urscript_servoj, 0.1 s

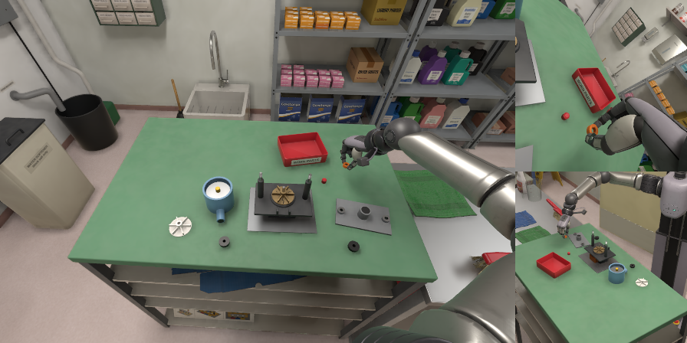R joints 108 88 63 86 -85 -44 -6, 493 -459 97, 0 1 -100, 100 4 0, 6, tips 13 25 105, 13 50 106, 6 37 56, -8 35 50. Torso joints 828. Base. Head -22 48. Camera 123 -33 619, 62 -25 -74, -38 -93 0
servoj([1.8816, 1.5296, 1.0972, 1.5031, -1.4793, -0.7635, -0.1006])
rq_move(236)
set_thumb([0.013, 0.025, 0.105])
set_index([0.013, 0.050, 0.106])
set_middle([0.006, 0.037, 0.056])
set_ring([-0.008, 0.035, 0.050])
set_torso([0.828])
set_base([0.000, 0.000, 0.0000])
set_head([-0.3855, 0.8369])

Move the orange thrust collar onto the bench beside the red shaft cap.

servoj([1.7437, 1.4345, 1.0199, 1.2958, -1.1730, -0.5958, -0.4254])
rq_move(255)
set_thumb([0.014, 0.030, 0.103])
set_index([0.014, 0.043, 0.104])
